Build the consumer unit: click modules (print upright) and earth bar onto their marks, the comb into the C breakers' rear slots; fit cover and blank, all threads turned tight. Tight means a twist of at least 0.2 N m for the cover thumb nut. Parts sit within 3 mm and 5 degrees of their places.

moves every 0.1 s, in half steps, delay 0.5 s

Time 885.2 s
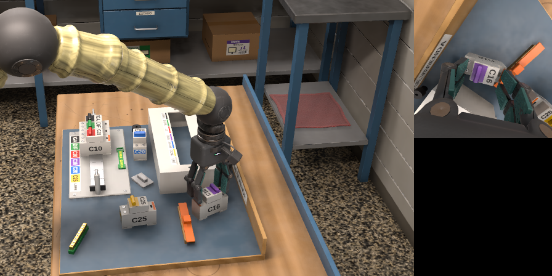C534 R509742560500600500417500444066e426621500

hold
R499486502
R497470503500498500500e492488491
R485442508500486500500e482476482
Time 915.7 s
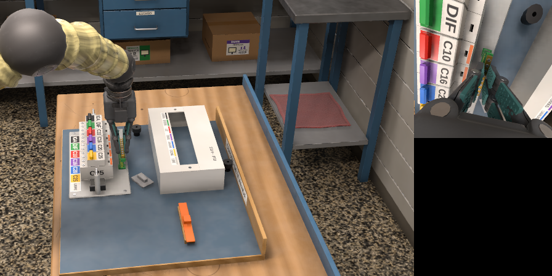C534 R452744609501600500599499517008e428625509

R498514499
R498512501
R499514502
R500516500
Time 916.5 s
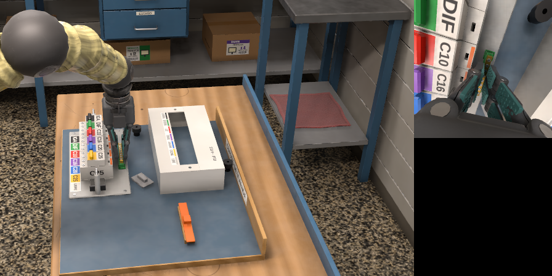C534 R451749609501600500599499516008e428626511

R500536500
R500530500
R498522499
R498514499
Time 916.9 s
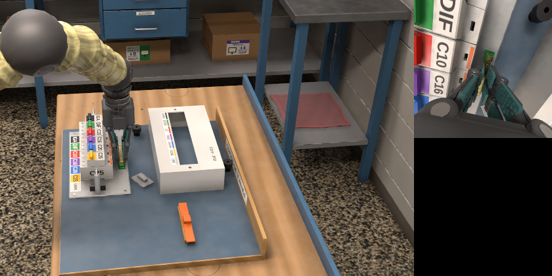C534 R451749609502600500599498516008e429627511

R498510499
R500508500
hold
hold
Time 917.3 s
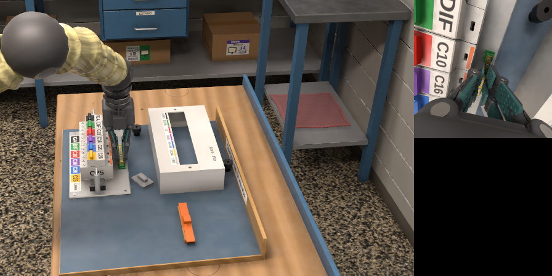C534 R451749609501600500599499516008e429627510

R500500500500500500500
hold
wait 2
R500500500500500500510
R500500500500500500507
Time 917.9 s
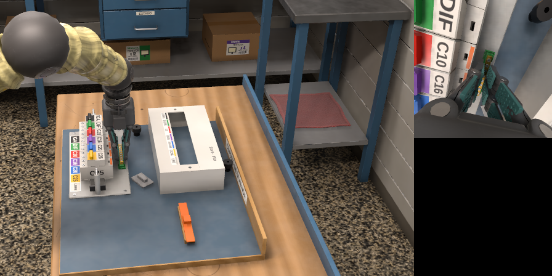C534 R451749609501600500599499517008e428627510

hold
hold
R498496501
R498486501499500502500
R498468501
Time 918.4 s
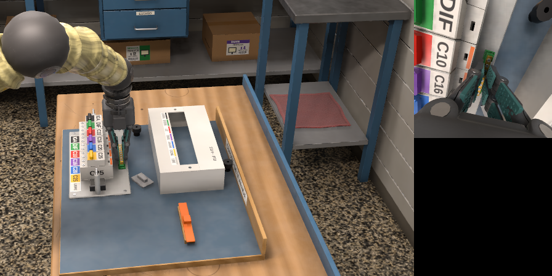C534 R451749609501600500599499516018e429626510

R498444499
R504432495500504500525e484472476
R515442479498514499500e487478469
R531462461500528500500
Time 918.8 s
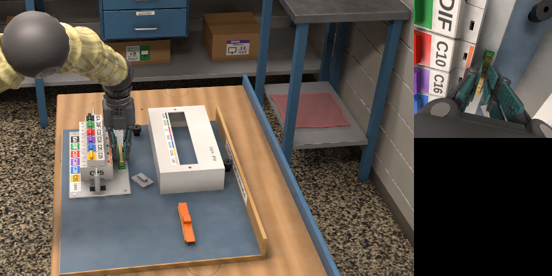C534 R451748609500600500599500516016e428626510

R548482439500544500500
R561494422500554500500e492490450
R569498412500562500500e493496446
R572500409500564500500e492494450
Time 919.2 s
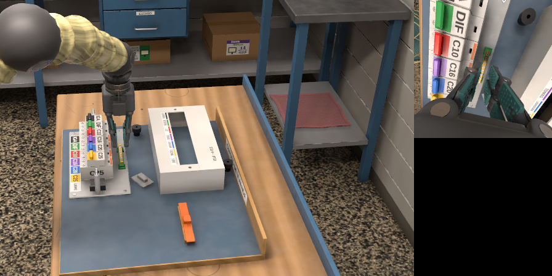C534 R453735606500600500600500509041e425621505

R572500407498566499500e491494453
R571500411498564499500e492496458
R572500409498566499500e491498462
R572500407498566499500e491498466
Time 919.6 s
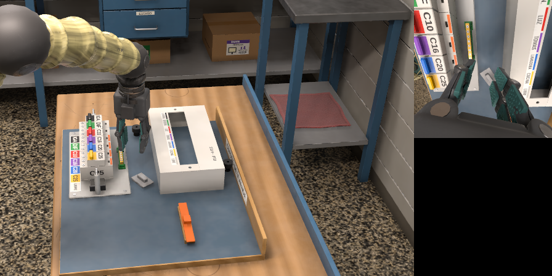C534 R465733591500600500596500473040e423618494

R572502409499564498500e495500469
R568512414499562498500e499506475
R559530424498554499500
R548542437498544499500
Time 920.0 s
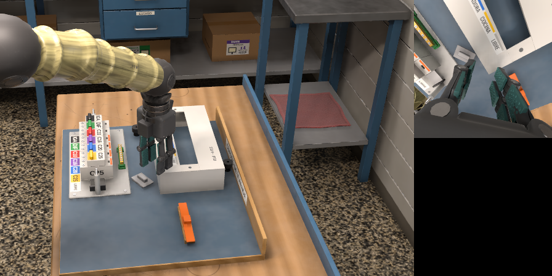C534 R481734570499600500571501429040e422618484

R533536460499530498500
R517522478499516498500
R504508493500506500500
hold
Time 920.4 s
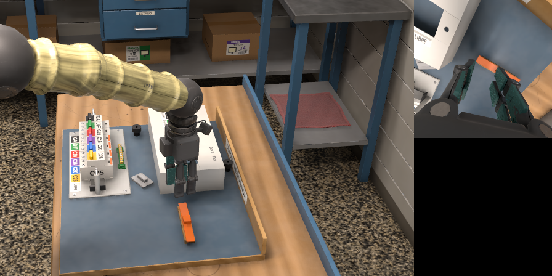C534 R496737551499600500531500405040e422620478

hold
hold
hold
R499498504
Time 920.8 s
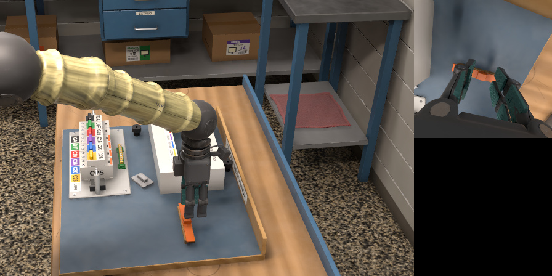C534 R501742545499600500516500401040e423622478

R499498504
hold
hold
R498506499
R498514499
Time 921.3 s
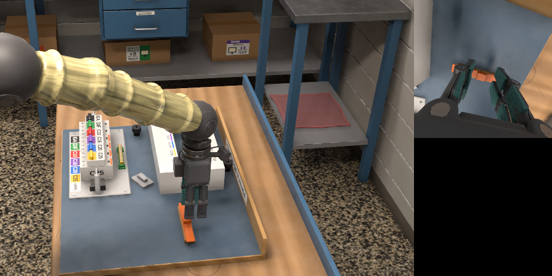C534 R501742545499600500517500401040e423622478

R499526498
R499530498e510514501
R498524499e507512498
R499514502e504508501
Re502504501
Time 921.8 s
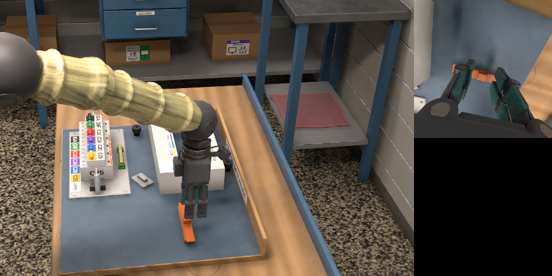C534 R501744545499600500517500401040e424623479

hold
hold
R498500499501500498471
hold
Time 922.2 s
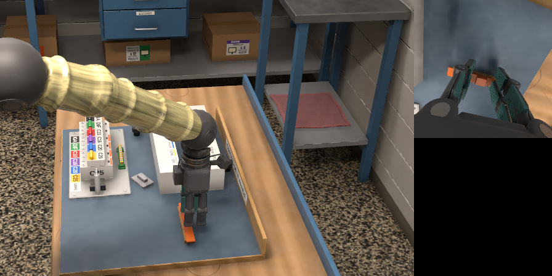C534 R501749545499600500517500401040e425625479

hold
hold
hold
hold
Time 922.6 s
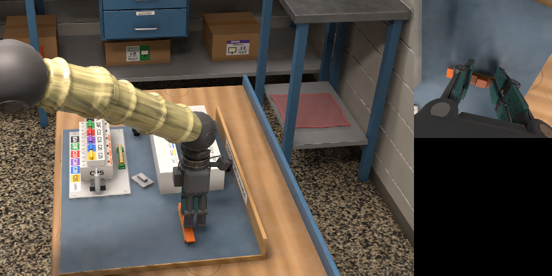C534 R501750545500600500516500401038e425625479

R500482500
R497464503
R488438513
R475420528e475460501
R455424553498500501500e473456515
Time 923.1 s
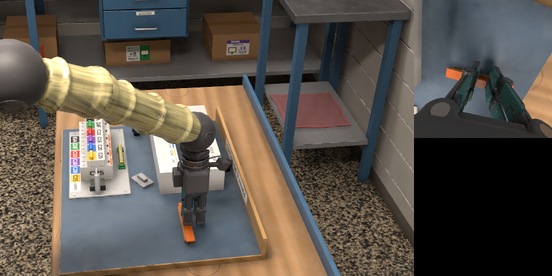C534 R500750545500600500517500401021e425625479

R436448574e476456532
R425472590e480460546
R420490593e484466554
R418498592e484470558
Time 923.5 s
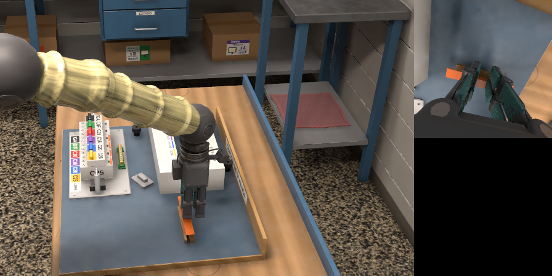C534 R499740547501600501517500401021e421619478

R417500594502500501500e485472562
R417500594e485476564
R419500595e484478566
R420500593e483482568
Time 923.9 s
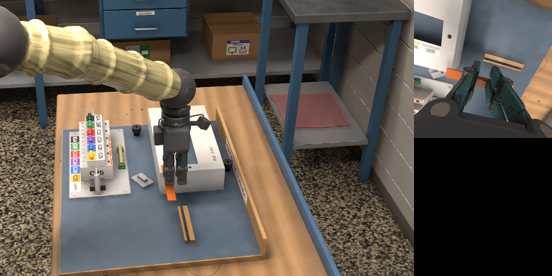C534 R485730563500600499517499401021e416610488

R423500589e483484568
R437504571e487490557
R453510551e491496543
R474518530e500504527
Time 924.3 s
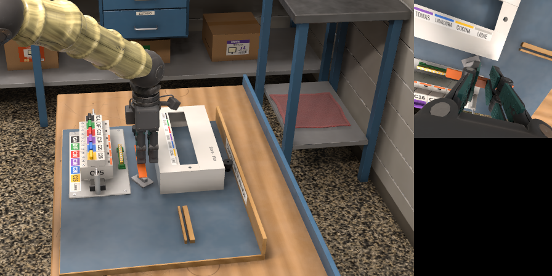C534 R464730586500600499517499401021e412604503

R490520514e505508516
R497514503e505506506
Re502502501
hold
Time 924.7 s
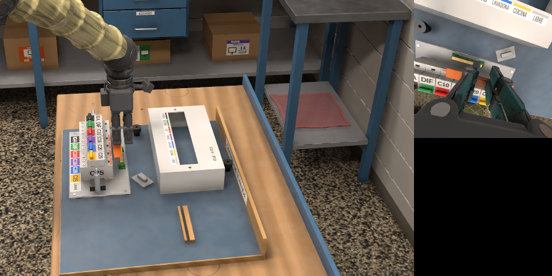C534 R451731601500600499517499401021e409601516

hold
hold
hold
hold
